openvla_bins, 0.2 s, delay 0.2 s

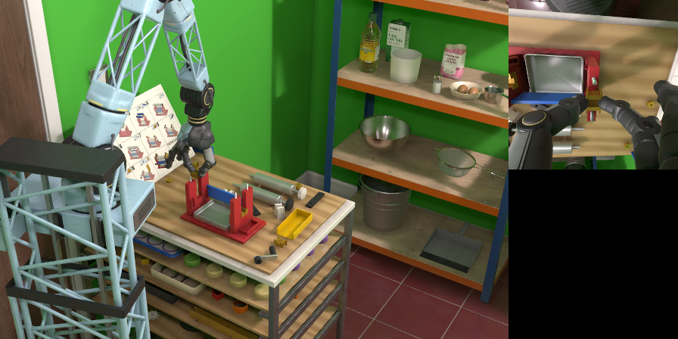R -188 -1 2285, -5 84 54, -83 -34 45, 14, tips 0 -19 176, 30 95 177, 0 18 178, -30 96 176. Base. Camera 1347, 0 -86 -51

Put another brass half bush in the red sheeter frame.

128 130 130 128 128 128 0 128 128 128 128 128 128 128 128 128 128 128 128 128 128 128
